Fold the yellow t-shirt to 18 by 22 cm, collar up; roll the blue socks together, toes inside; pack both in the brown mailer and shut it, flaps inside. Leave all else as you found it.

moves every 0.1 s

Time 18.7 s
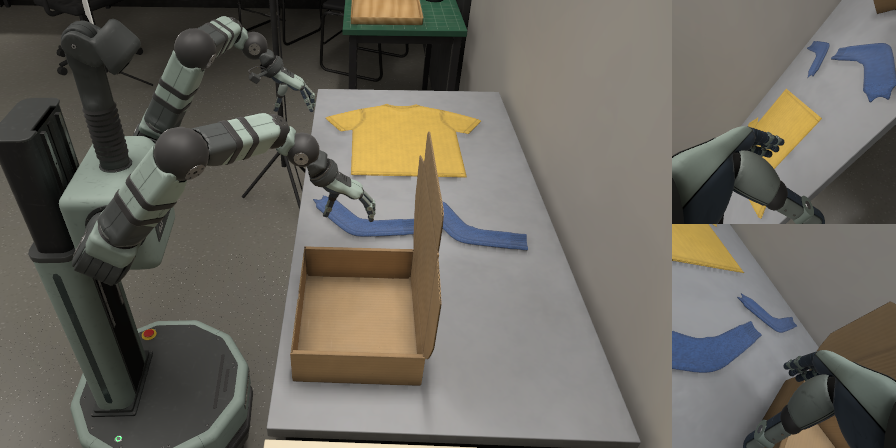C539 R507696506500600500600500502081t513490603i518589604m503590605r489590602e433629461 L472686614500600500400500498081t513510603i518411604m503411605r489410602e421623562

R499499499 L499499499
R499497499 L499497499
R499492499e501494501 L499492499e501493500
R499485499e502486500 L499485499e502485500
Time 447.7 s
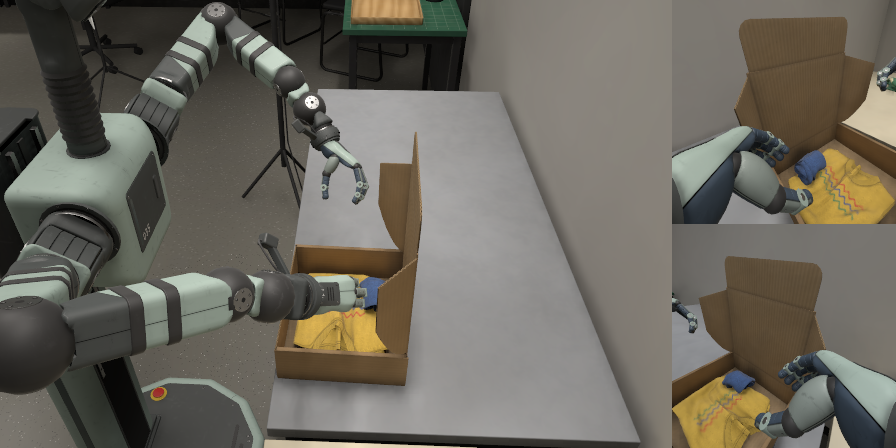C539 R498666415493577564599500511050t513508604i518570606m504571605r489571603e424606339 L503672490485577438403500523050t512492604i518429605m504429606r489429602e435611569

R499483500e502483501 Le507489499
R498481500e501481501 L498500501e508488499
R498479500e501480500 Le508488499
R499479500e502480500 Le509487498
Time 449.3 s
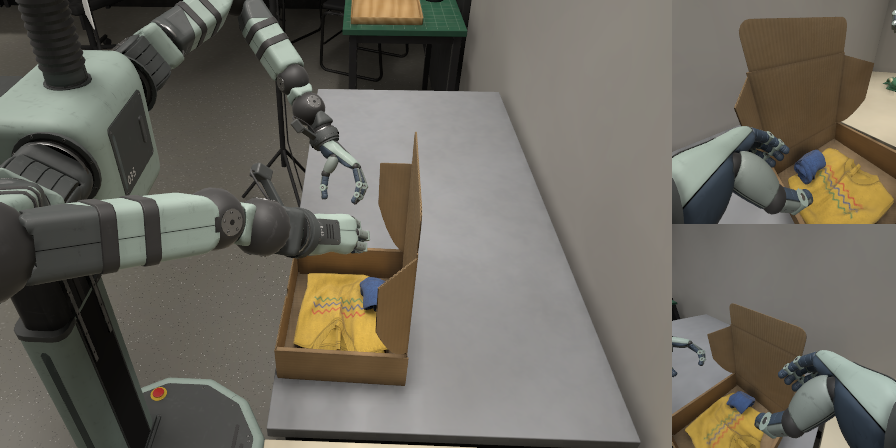C539 R498637415493577564599500511050t513508604i518570606m504571605r489571603e424578339 L503672490485577438403500523050t512492604i518429605m504429606r489429602e446594567

hold
hold
hold
R501493502498500500500t500502500i500498500m499497500r500497500 L495501498502499500500t500498500i500502500m500503499r500503500
R504487504495501501500t500504500m500499500 L491505496505499500500t501495500i500503500m500502499
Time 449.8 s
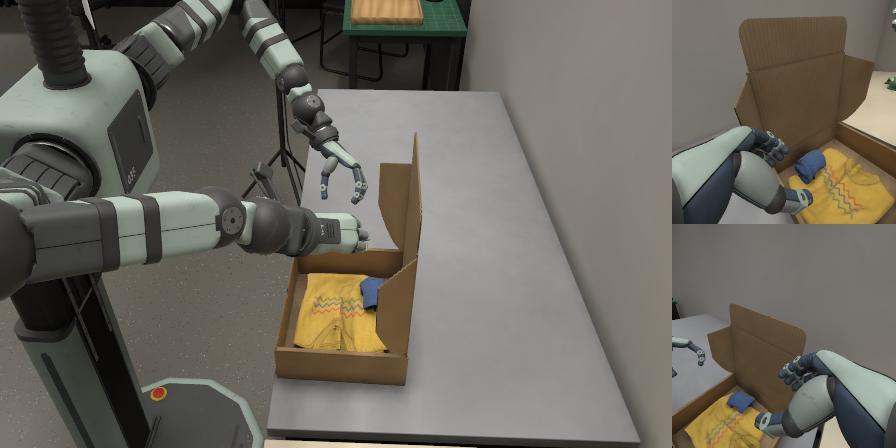C539 R499636415493577563599500511049t513508604i518570606m504571605r489571603e424576340 L503672490486577438403500522050t512492604i518430605m504429605r489429602e446593566

R507482507493502501500t500501500i500499500m500499500r500499500 L487508494507499501500t500499500i500502500m500501500r500501500
R510479509491502501500t500502500m500499500r500499500 L485511493509498501500t500498500m500501500r500501500
R512478510489503502500t499500500 L484513491511498501500t500501500
R514477511488503502500t499500500i500499500 L482516490512498501500
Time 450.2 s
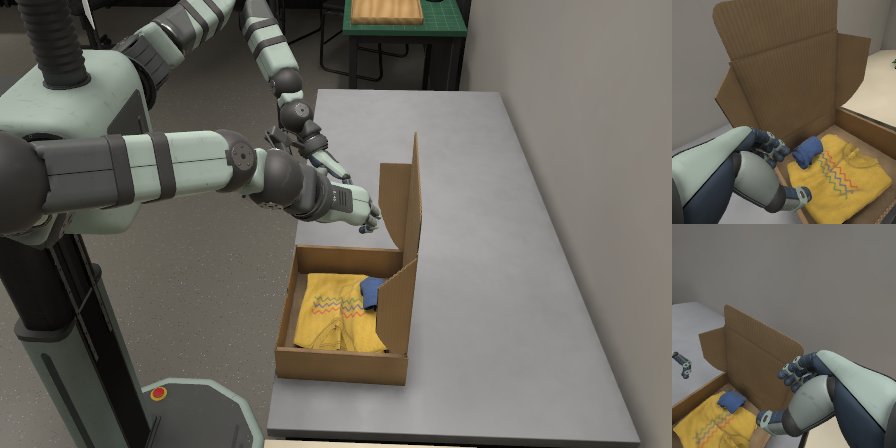C539 R503628418493585552600503508046t513511604i518569606m503569605r489569603e428565350 L497678487486585449402496520045t512489604i518432605m504431605r489431602e451591562

R516479512487503502500t500499500m500499500 L480517489513497501500
R517481512487503502500t500501500m500498500r500498500 L479519488514497501500t500498500i500502500m500501500r500502500
R518484513488503503500t501502500m500499500 L480520488514498501500t500495500i500505500m500505500r500504500
R519487514489503504500t501507500i500497500m500498500 L480520489513499502500r500504500
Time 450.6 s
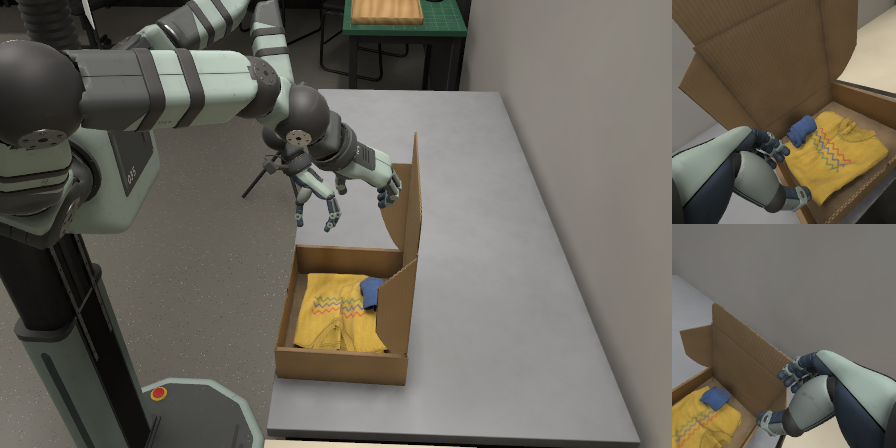C539 R511620423491593536600508502044t512511604i518568606m503568605r489567603e433554367 L489687483486593466401491514042t512488604i517433605m504433605r489433602e462588550

R519490514489503504500t501500500i500500499m500499500 L481520489512499503500i500502500m499500500
R518491513490503504500t500504500i500497500m500498500 L483520490512498503500t501493499i500504500m500501500
R516493512491503504500t500499500i500499500 L485518491511499502500t500499500i500500501
R514495511492502503500i500499500 L486515492509499501500t500496500i500502500m500503500
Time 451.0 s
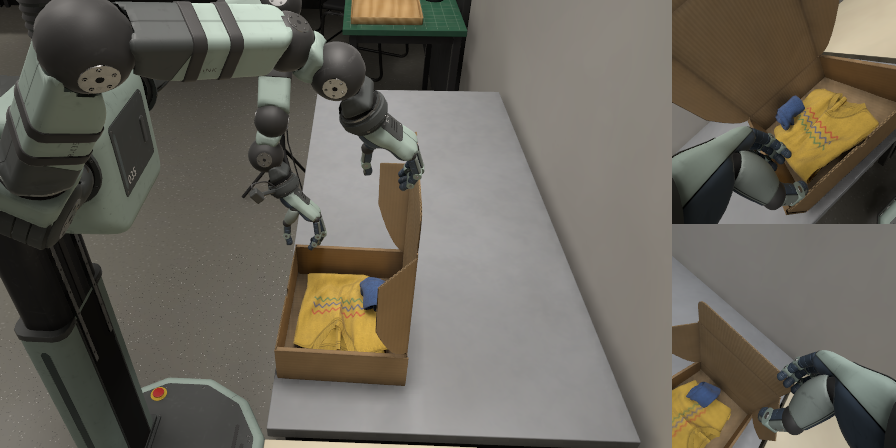C539 R519616429486597522599515495039t513514605i518565606m503566605r490567603e440551385 L482696479483597483402485510033t513482604i517438605m504435605r489436602e473588529

R511497509493502502500 L488513494508499501500t500503500i500499500m500501500
R508498507495501501500 L491510495506499501500
L495505497t500503500
R500499501499500500500
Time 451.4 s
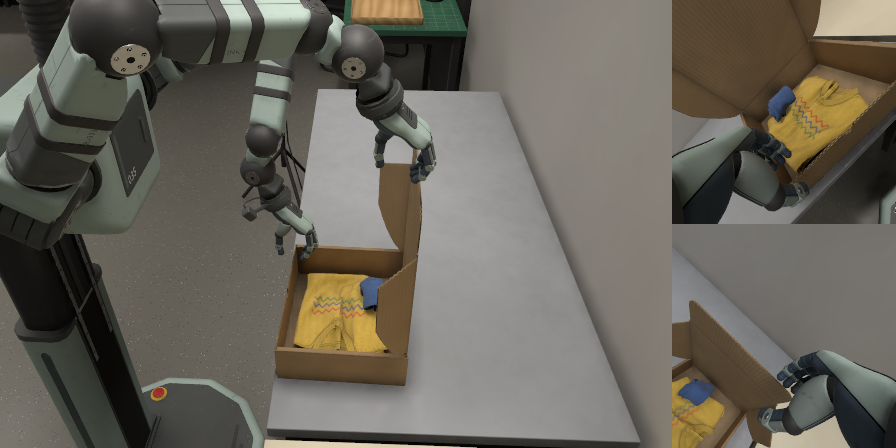C539 R523616432484598515598517493039t513514605i518565605m503566605r490567603e443551395 L478700477482598490402483507035t513485604i517437605m504436605r489436602e476590516

hold
hold
L499499500
hold
L499501500t500499500r500502500
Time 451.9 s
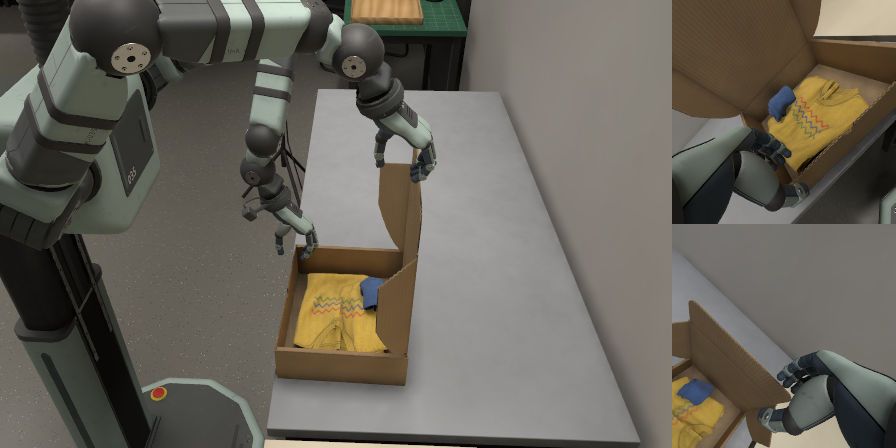C539 R523615432484598515598517492039t513513604i518565605m503566605r490567603e443551395 L478700477482598490402483507036t513485604i517437605m504436605r489436602e476590516

L499504500501501500500t500494500i500503500m500501500
L499508500t500499500i500501500r500501500
L498512500t500497500i500503500m500504500r500503500
L498513500t500496500i500503500m500502500r500505500
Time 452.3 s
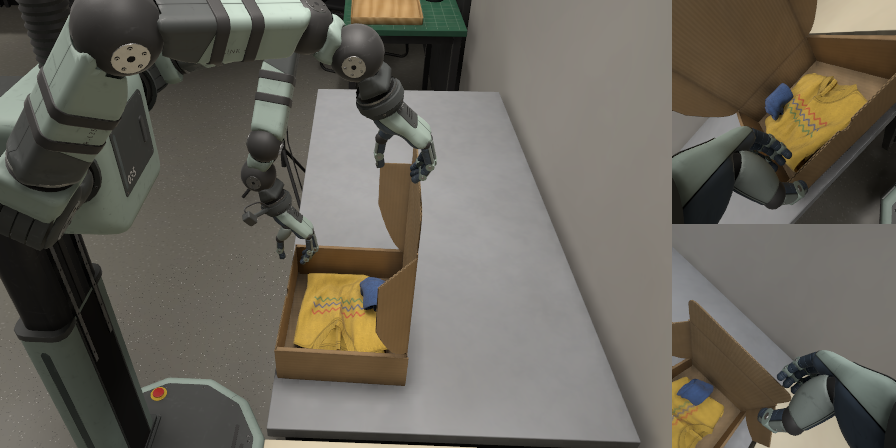C539 R523615432484598515598517492039t513513604i518565605m503566605r490567603e443551395 L478704477482598491402483508031t513482604i517438605m504438605r489438602e477593515

L499514500t500499500i500501500m500500501r500501500
L499514500t500497500i500503500m500502500r500503500
L499513500t500496500i500505500m500505500r500504500
L499510500t500496500
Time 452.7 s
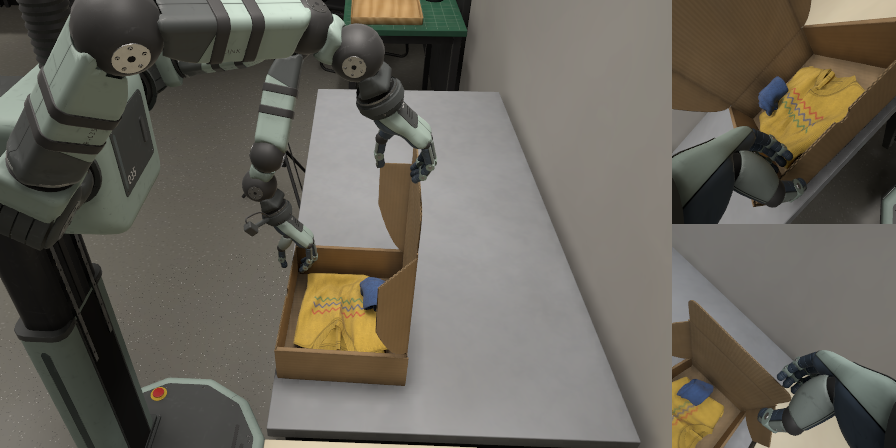C539 R523615432484598515598517492039t513513604i518565605m503566605r490567603e443551395 L478710477482598491402483508025t513479604i517442605m504441605r489442602e478599514

L499507500t500496500i500505500m500505500r500505500
L498505500t500497500i500505500m500505500r500505500
Lt500497500i500505500m500505500r500505500
L499500499t500496500m500505500
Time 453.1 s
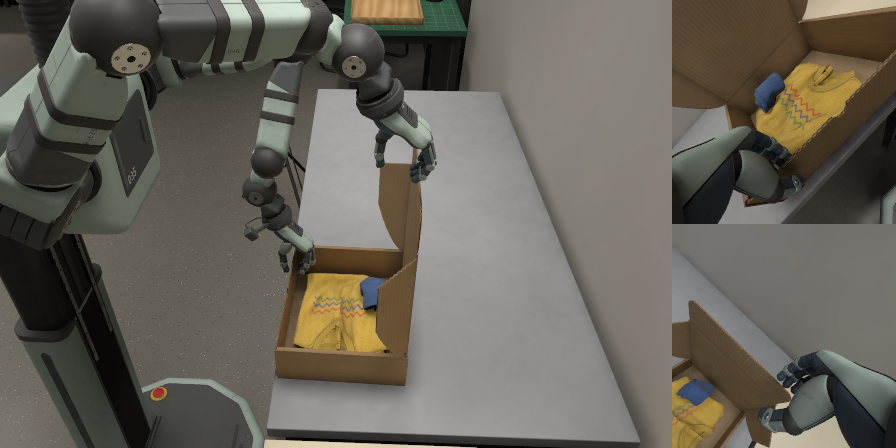C539 R523615432484598515598517492039t513513604i518565605m503566605r490567603e443551395 L478713477482598491402483508014t513475604i517448605m504447605r489448602e478602514

Li500504500m500505500r500504500
Lt499496500i500505500m500505500r500505500
Lt499496500i500505500m500505500r500505500
Lt500496500i500506500m500505500r500505500
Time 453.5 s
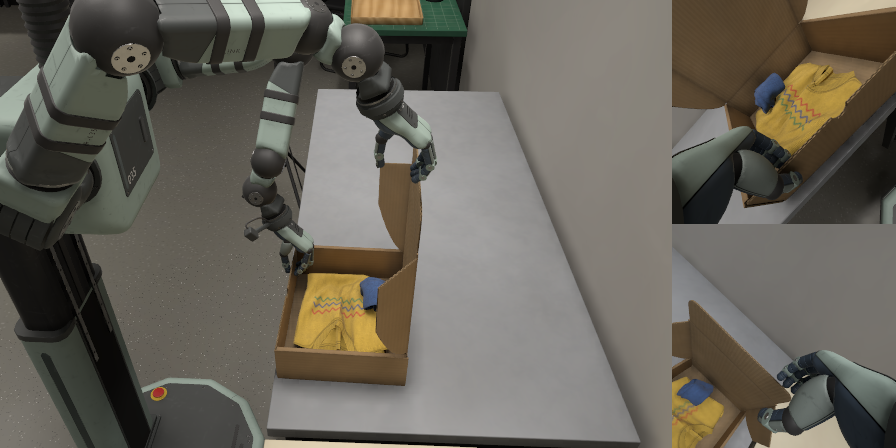C539 R523615432484598515598517492039t513513604i518565605m503566605r490567603e443551395 L478713477482598491402483508006t513471604i517453606m504452605r489452602e479602514

Lt500496500i500505500m500505500r500505500
Lt500496500i500503500m500501500
Lt501494498i500504498m500501499r500504500
Lt502486495i499508497m500503498r501503499
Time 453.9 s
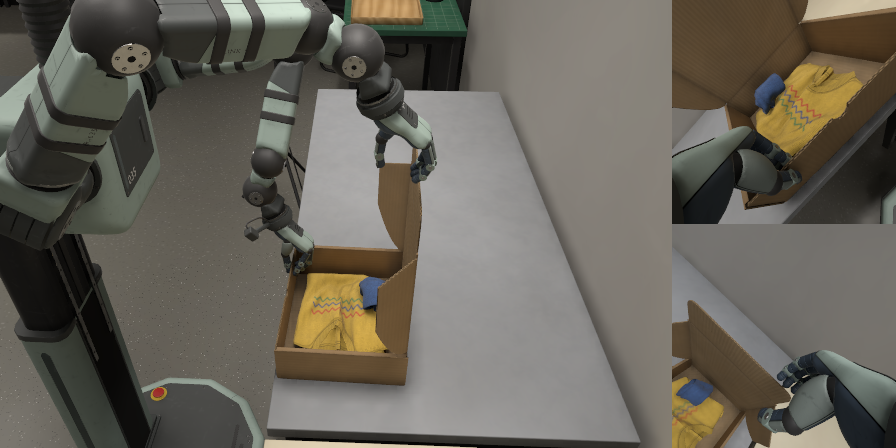C539 R524615432484598515598517492039t513513604i518565605m503566605r490567603e443551395 L478713477482598491402483508001t512469605i518456606m504455606r489456603e479602514

Lt502480491i499511495m500506497r501504498
Li499511495m500505497r501505498
Lt502480491i499512495m500506497r501504498
hold
Lr501504498
Lm501505498
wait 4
